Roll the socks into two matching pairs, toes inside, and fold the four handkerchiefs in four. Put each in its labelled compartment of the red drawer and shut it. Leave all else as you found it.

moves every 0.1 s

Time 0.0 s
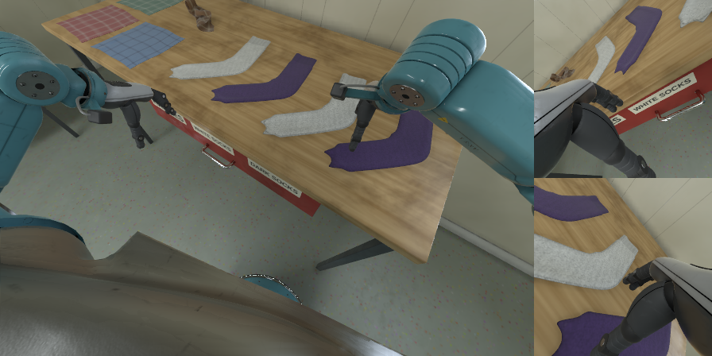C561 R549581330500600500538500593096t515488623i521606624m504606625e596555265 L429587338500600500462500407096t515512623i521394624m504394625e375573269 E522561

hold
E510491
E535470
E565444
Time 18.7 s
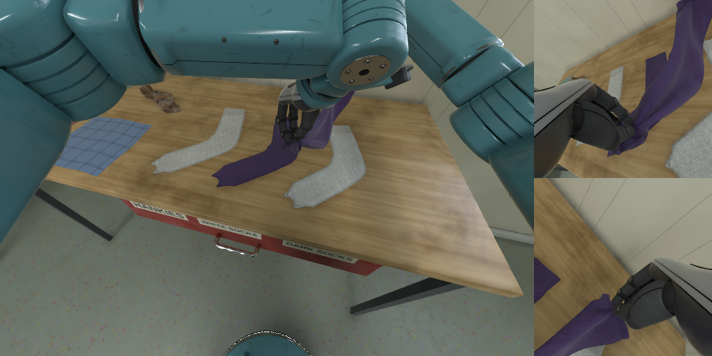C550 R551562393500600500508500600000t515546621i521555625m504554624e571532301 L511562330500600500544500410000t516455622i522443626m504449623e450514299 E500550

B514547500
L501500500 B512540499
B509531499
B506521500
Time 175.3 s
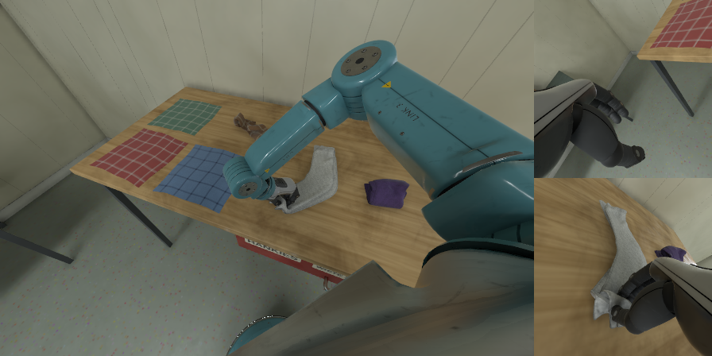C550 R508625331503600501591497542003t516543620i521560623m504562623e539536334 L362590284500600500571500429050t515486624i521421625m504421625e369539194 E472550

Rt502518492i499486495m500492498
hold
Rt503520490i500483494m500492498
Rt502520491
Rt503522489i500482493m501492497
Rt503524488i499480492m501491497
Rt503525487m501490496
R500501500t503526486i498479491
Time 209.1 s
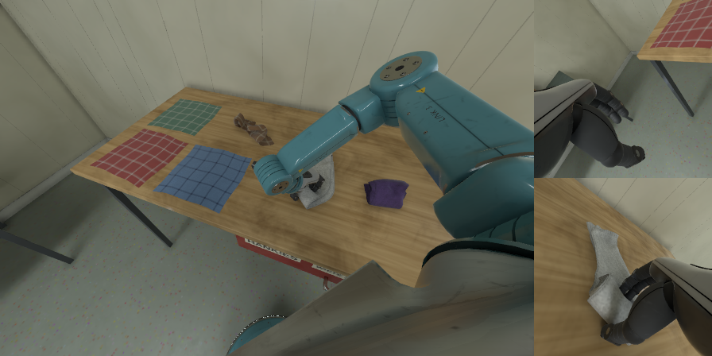C550 R526623340512599508584485552050t515515625i521580626m504580625e557540334 L362591284500600500571500429050t515486624i521421625m504421625e369540194 E472550

R499501499499500501500t500503500i500496500m500496500
Rt500507499i500494499m500497499
Rt501516497i500489498m500494499
R499501500500500501500t502527493i500482496m500490498
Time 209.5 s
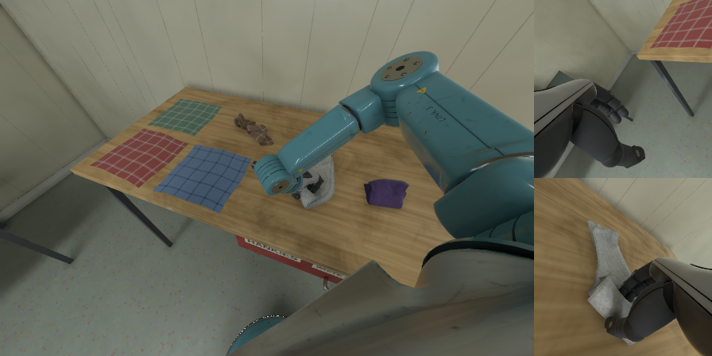C550 R526623339511599507584487552027t516529623i521569624m504574624e557540334 L362591284500600500571500429050t515486624i521421625m504421625e369540194 E472550

Rt503530490i499480495m500488498
R500500500499500501500t501518494i499487497m500490498
R500500500499500501500t500507498i500492499m500494500
R500500500499500501500t500502500i500495499
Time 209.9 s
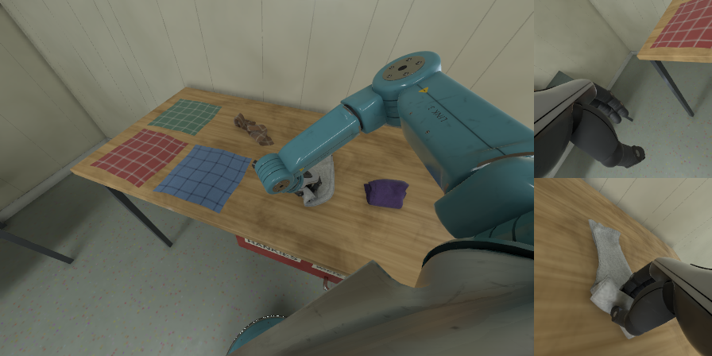C550 R526623339510599506585488552008t516540621i521562624m504564623e558540334 L362591284500600500571500429050t515486624i521421625m504421625e369540194 E472550

R500500500499500501500t500500501i500496500m500498501
Rt499499501i500497500
R500500500500500501500t499498501i500498500m500499500
R500500500500500501500t499496502i500501501m500500501
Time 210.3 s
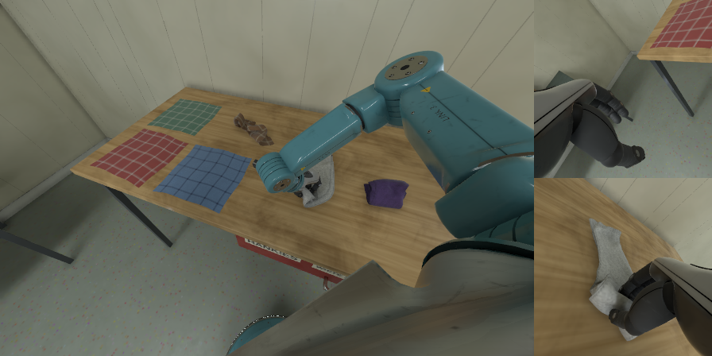C550 R526623339509599505585490552011t516536623i521561624m504564624e559540334 L362591284500600500571500429050t515486624i521421625m504421625e369540194 E472550

R501500500499500501500t499494502i500503501
R501500500499500501500i500502501
R501500501t500502500i500499500m500499500
R501500501500500501500t501507498i500496499m500498499
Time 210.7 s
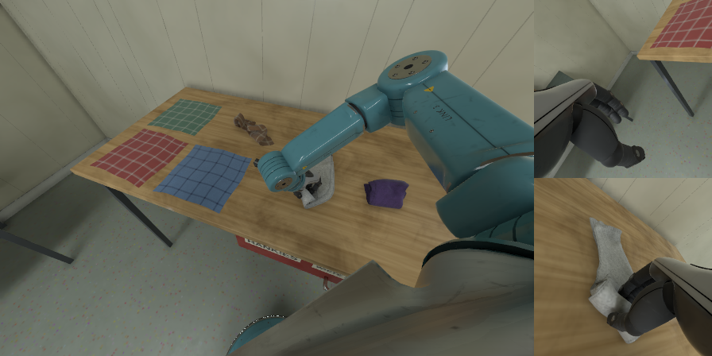C550 R526623340507600504585491552016t515533624i521563625m504564625e560540334 L362591284500600500571500429050t515486624i521421625m504421625e369540194 E472550

Rt501508498i500495499
R500500500t500504499i500498499
Rt500501500i500499500
Rt500499500i500501500
hold
Rt500504499i500497499m500498500
R500499500t501510497i500493498m500497499
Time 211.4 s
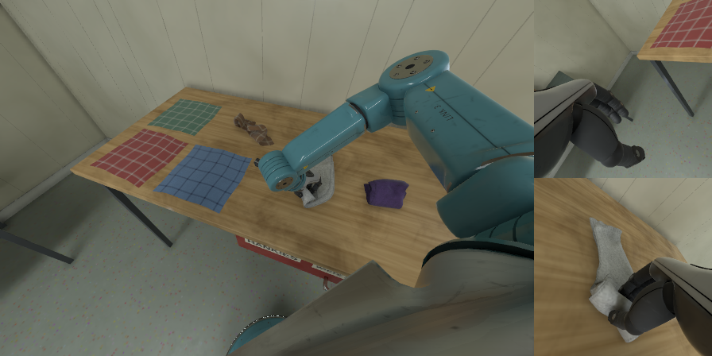C550 R526623340507600504585492552011t516536623i521561625m504562625e561540334 L362591284500600500571500429050t515486624i521421625m504421625e369540194 E472550

R500499500499500501500t502518494i500488496m500494498
Rt502522491i499486495m500493497
Rt502519492
Rt502517493i499488496
Rt501515494i500489496m501495498
Rt501513495i500491497m501496499
Rt501511496i500492497
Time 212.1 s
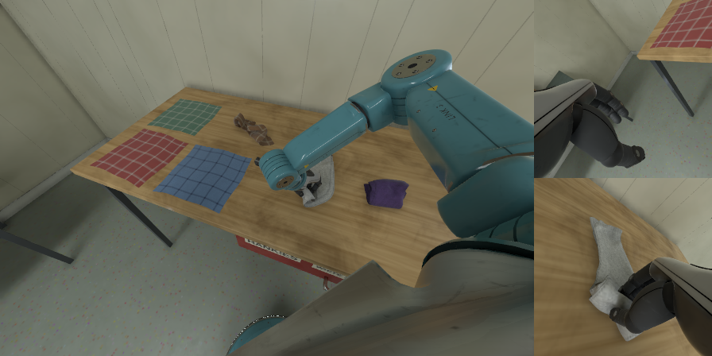C550 R526623340506600504585493552007t516539623i521560624m504561624e561539334 L362591284500600500571500429050t515486624i521421625m504421625e369540194 E472550

R500499500500500501500t501509497i500493498m500497499
R500497500498500504500t500507498i500494498m500497499
R500495500496500506500t500507498i499495499
R500493500495500508500t500506498m500498499
